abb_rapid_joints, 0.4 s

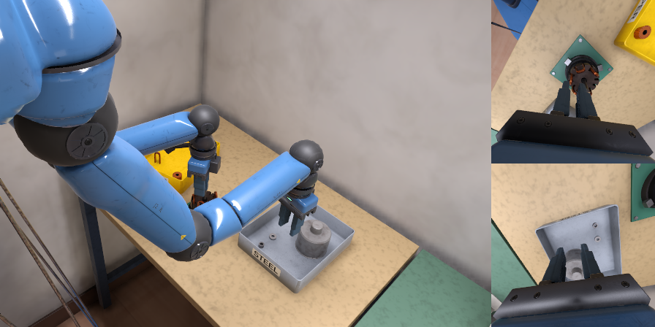R joints 5 22 84 0 -106 0, 566 -261 1015, 1 0 -100, 10 100 0, 31. L joints -29 19 88 0 -106 -31, 489 -10 1006, 1 0 -100, 86 51 0, 16. Torso joints 845. Base. Camera -97 -648 1810, 59 50 -63, 70 -71 10
T_ROB_R: MoveAbsJ [5.3,22.3,83.7,0.2,-105.6,0.3], vmax, fine, tool0;
T_ROB_R: g_MoveTo 30.5;
T_ROB_L: MoveAbsJ [-28.9,18.5,87.7,-0.1,-105.9,-30.7], vmax, fine, tool0;
T_ROB_L: g_MoveTo 16.3;
Set_torso [845.0];
Set_base [0.0,0.0,0.0];

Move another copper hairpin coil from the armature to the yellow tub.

T_ROB_R: MoveAbsJ [5.4,22.3,83.6,0.2,-105.6,0.2], vmax, fine, tool0;
T_ROB_L: MoveAbsJ [-29.4,18.1,79.7,0.3,-97.7,-30.1], vmax, fine, tool0;
Set_base [0.2,0.0,0.0];
